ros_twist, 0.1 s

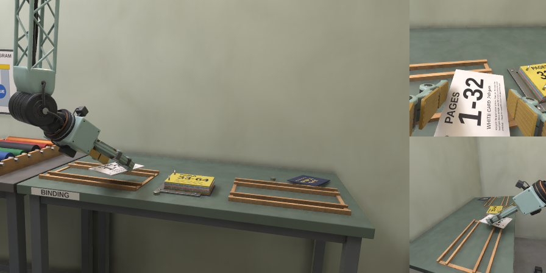R 528 -514 84, 81 -16 -56, -20 -98 -1, 104. Base. Camera -379 -1149 369, 93 34 -17, 35 -94 5

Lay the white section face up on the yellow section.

twist: {linear: {x: 0.058, y: -0.128, z: 0.039}, angular: {x: -0.03, y: -0.03, z: -0.71}}
gripper: {position: 0.094}
cmd_vel: {linear: {x: 0.000, y: 0.000}, angular: {z: 0.00}}
